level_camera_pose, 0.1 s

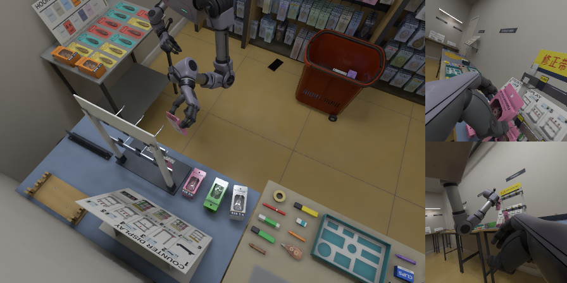R -199 1020 1147, 74 46 -48, -23 -50 -83, 22, tips 15 28 124, 22 66 125, 5 65 126, -11 40 66, -27 37 59. L -138 803 529, -53 43 -73, -74 18 64, 50, tips 15 -14 124, 23 -79 125, 5 -79 125, -12 -43 55, -28 -40 51. Base. Camera 1072, -1 88 48, 100 1 0
R450755537574546452477450417022t500500500i500500500m500500500r500500500l500500500 L465701382447543427426518564050t500500500i500500500m500500500r500500500l500500500 B500500500

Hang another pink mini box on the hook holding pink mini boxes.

L465699382450535421418510556036t501485498i499508499m500507499r500501501l500501500
